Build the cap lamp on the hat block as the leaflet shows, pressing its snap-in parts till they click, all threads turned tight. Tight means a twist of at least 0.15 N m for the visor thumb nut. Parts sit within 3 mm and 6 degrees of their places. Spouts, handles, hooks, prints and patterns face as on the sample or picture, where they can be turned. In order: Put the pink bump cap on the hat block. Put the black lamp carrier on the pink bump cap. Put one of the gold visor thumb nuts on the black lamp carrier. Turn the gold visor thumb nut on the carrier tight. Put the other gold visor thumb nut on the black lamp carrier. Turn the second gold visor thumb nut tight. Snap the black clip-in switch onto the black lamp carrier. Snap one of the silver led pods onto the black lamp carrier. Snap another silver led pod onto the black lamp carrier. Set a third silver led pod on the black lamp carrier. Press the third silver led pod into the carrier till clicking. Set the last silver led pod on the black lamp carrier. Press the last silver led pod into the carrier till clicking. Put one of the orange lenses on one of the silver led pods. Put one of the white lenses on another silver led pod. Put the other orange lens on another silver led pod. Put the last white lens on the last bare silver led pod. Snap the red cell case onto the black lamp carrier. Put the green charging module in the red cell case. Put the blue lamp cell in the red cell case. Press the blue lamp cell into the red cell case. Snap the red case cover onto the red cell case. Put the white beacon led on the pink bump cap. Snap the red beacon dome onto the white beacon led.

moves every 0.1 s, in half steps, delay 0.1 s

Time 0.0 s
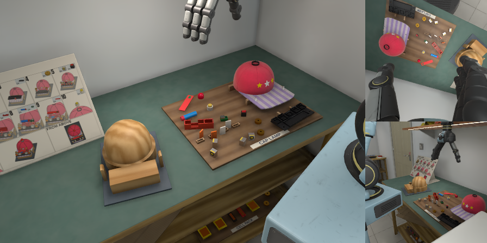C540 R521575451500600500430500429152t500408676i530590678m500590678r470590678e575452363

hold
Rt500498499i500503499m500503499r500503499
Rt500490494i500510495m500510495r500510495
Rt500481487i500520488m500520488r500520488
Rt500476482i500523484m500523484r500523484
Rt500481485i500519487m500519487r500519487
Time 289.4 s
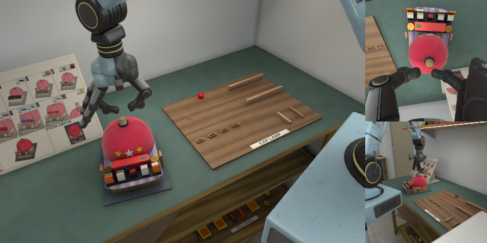C540 R456617413498600500403498476024t500475658i530616665m500523660r470614666e530468369

R578530594i500506495r500508494e514510546
R582538601i500507494r500504497e511516554
R585542604r500501499e512520562
R583544603501502499500i500503497e513522566
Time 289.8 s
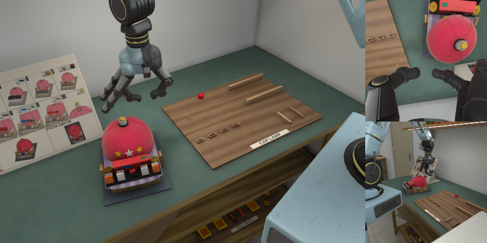C540 R471623433498600499403498476026t500474658i530623659m500523660r470624658e532471380

R583546600r500501499e513526569
R585546601
R583544603501502499500i500503497
R583546603i500504496
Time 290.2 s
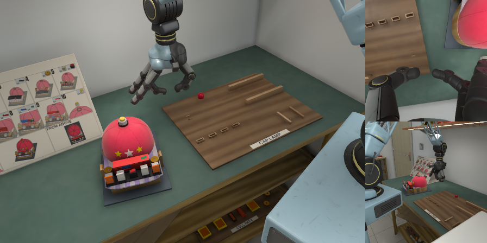C540 R488633454499600499403499476026t500474658i530621660m500523660r470623659e536477394

R579548598
R577548592501500499500
R565548579i500505496
R550546560
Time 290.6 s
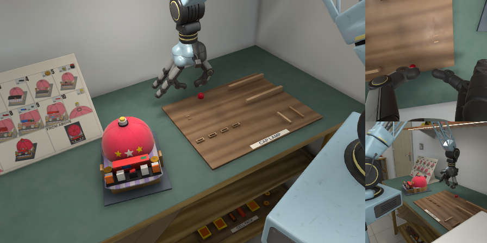C540 R502641471499600499403499477026t500474658i530621660m500523660r470623659e539483406

R530542537i500503498
R516534518
R505520506
hold
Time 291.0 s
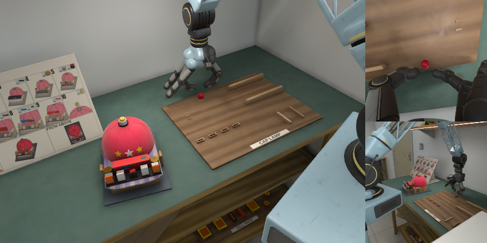C540 R510650480500600499403500477026t500474658i530625657m500523660r470623659e541490415

hold
hold
Rr500502498
R499508501
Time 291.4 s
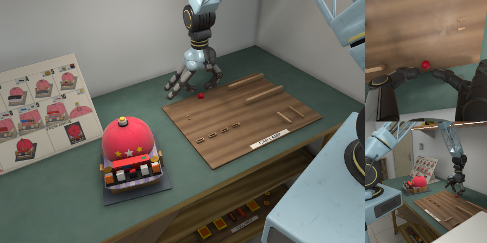C540 R510651480500600500403500477026t500474658i530624658m500523660r470623659e541490415

R499524501
R499534501
R500534500r500503497
R501524499
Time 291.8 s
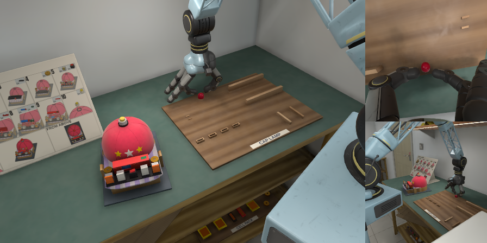C540 R510656480500600499403500477026t500474658i530624658m500523660r470623659e540493418

R499518499
R499512499
hold
hold
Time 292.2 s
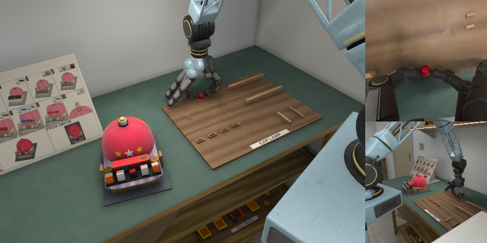C540 R509659480500600500403500477026t500474658i530624658m500523660r470622659e539495419

hold
Rt500504500m500496500r500502498
Rt500505500m500495500
Rm500495500
Rt500504500m500498500
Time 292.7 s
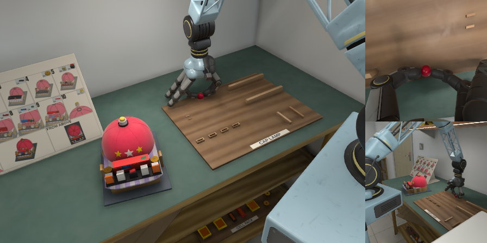C540 R509659480500600500403500477019t500478658i530624658m500520661r470621660e539495419

Rt500501498i500499500m500495497r500502498
Rt500504497i500496503m500489494r500499501
Rt500507495i500493506m500485492r500495504
Ri500493505m500487494r500492506
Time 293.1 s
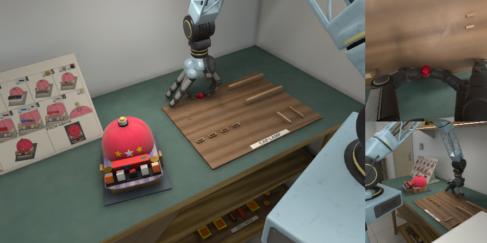C540 R509659480500600500403500477016t500478657i530616664m500518659r470619662e539495419

R500490500t500509496i500495504m500487494r500492506
R500476500i500495504r500492506
R492458494t500508496i500493505r500492505e496474471
R476442482i500496502m500486493r500495503e490464458
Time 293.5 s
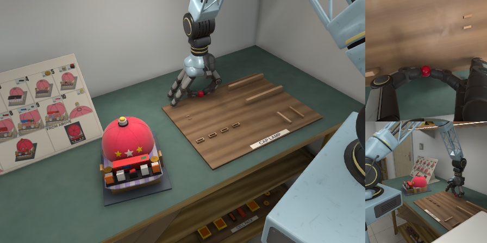C540 R509655480500600500403500477016t500478657i530609669m500518660r470609670e540492417

R451432463e485458444
R430430445i500501499r500496502
R412434428
R401440419r500495503
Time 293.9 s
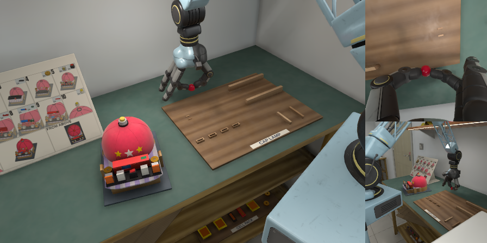C540 R496641470500600500403500477016t500478657i530603673m500518660r470603673e536483404

R400446412r500495502
R405450408500498500500
R409450401
R415450396r500496502
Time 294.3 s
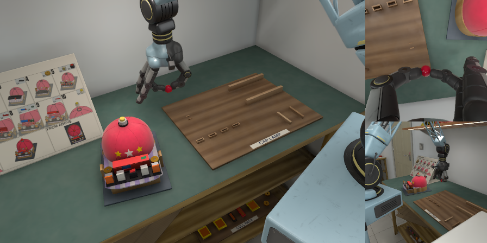C540 R477630451500600501403500476016t500478657i530603673m500518660r470598675e530477389

R420452392
R426452389e486472427
R432454387e489474427
R436456386e494476433
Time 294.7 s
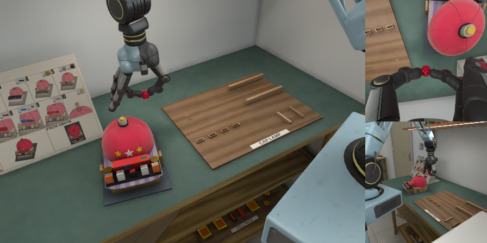C540 R462620429500600501403500476016t500478657i530603673m500518660r470595677e528471374

R447468395e498482443
R456478408499498501500e496490453
R467496433e492498470
R480512459
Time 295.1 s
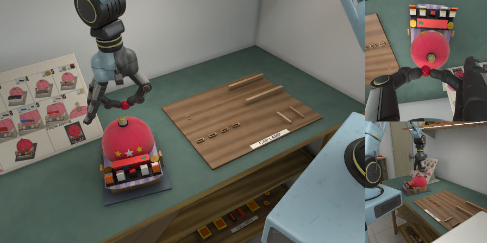C540 R452616409499600501403500475016t500478657i530603673m500518660r470595677e527468364

R491520481499500499500
hold
R499502499
hold
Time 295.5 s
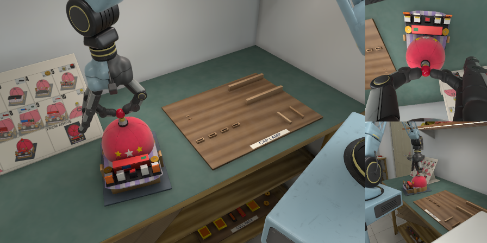C540 R451618407500600500403500475016t500478657i530603673m500518660r470595677e525470363

hold
R500508503
R501514501
R501516501
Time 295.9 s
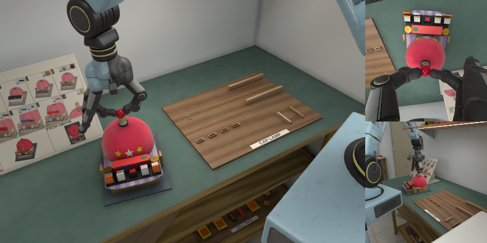C540 R451620407500600500403500475016t500478657i530603673m500518660r470595677e524470364

R500514500
R500512500
R500510500
R500508500
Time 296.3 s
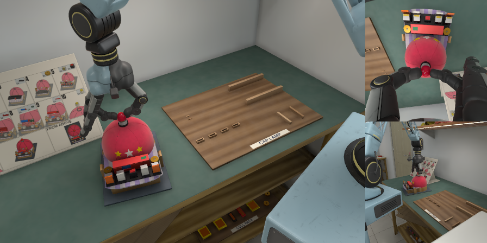C540 R451622407500600500403500475016t500478657i530603673m500518660r470595677e523471365

R500506500
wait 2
R500506500t500513493i500506496m500479488r500502499
R500512500t500519489m500471481
R500520500m500470481r500501499
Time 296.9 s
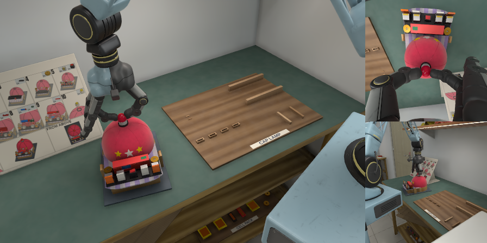C540 R451623407500600500403500475016t500479657i530604673m500518659r470596676e522472365

R500526500t500519489i500504497
R500532500m500469480r500499500
R500534500
R500536500
